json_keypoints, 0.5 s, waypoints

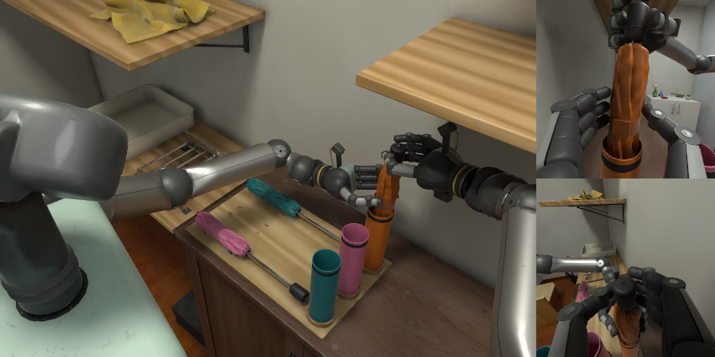R 691 84 375, 6 97 -24, 100 -6 4, 21, tips 0 -21 144, 23 12 145, 0 17 146, -23 19 146. L 693 95 255, 22 -95 24, -97 -22 0, 45, tips 0 32 145, 23 -29 147, 0 -30 147, -23 -30 147. Base. Camera 94 -343 901, 42 63 -65, 82 -57 -2
{"right": {"points": [683.4, -32.2, 403.5, 670.9, 85.3, 374.4, 711.4, 83.0, 375.9], "thumb": [0.0, -21.1, 143.6], "index": [23.0, 12.2, 145.5], "middle": [0.0, 17.1, 146.3], "ring": [-23.0, 18.6, 146.2]}, "left": {"points": [666.7, 208.1, 226.4, 661.2, 87.3, 255.3, 724.6, 101.8, 255.0], "thumb": [0.0, 32.3, 145.0], "index": [23.0, -29.4, 146.8], "middle": [0.0, -30.4, 146.7], "ring": [-23.0, -30.4, 146.7]}, "base": [0.0, 0.0, 0.000]}

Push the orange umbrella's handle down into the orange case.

{"right": {"points": [683.7, -32.9, 356.0, 680.3, 84.1, 327.3, 702.6, 82.8, 328.1], "thumb": [0.0, -12.1, 140.6], "index": [23.0, 7.2, 144.4], "middle": [0.0, 9.5, 144.3], "ring": [-23.0, 9.6, 144.2]}, "left": {"points": [666.4, 210.0, 218.1, 646.9, 84.2, 238.7, 738.9, 105.4, 238.6], "thumb": [0.0, 47.7, 145.1], "index": [23.0, -44.4, 146.8], "middle": [0.0, -43.9, 146.7], "ring": [-23.0, -43.9, 146.7]}, "base": [0.1, 0.0, 0.000]}
